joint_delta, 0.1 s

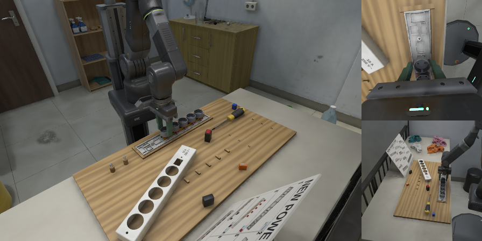R joints -4 31 112 0 37 85, 419 -39 58, 0 0 -100, -99 -17 0, 49. Torso joints 424. Base. Camera 1012 -305 556, -71 41 -58, 52 86 -3

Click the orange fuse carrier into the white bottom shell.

R500487498500515500500 B500500500
